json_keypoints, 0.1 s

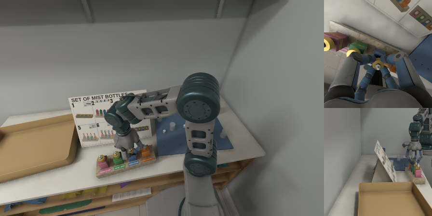R 362 245 117, 0 0 -100, -26 -96 0, 24, tips 0 -21 157, 22 0 157, 0 22 157, -22 0 157. Base. Camera 21 149 718, 71 -13 -70, -18 -98 0
{"arm": {"points": [362.0, 245.0, 237.4, 367.6, 266.1, 117.3, 355.9, 223.2, 117.5], "thumb": [0.0, -21.3, 156.6], "index": [21.6, 0.0, 156.9], "middle": [0.0, 22.1, 156.5], "ring": [-21.7, 0.0, 156.9]}, "base": [0.0, 0.0, 0.000]}

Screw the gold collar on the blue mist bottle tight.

{"arm": {"points": [361.8, 244.8, 237.5, 365.8, 258.7, 117.4, 357.8, 230.0, 117.5], "thumb": [0.0, -11.3, 151.9], "index": [3.7, 0.0, 147.8], "middle": [0.0, 4.3, 147.5], "ring": [-3.7, 0.0, 147.6]}, "base": [0.2, 0.1, 0.000]}
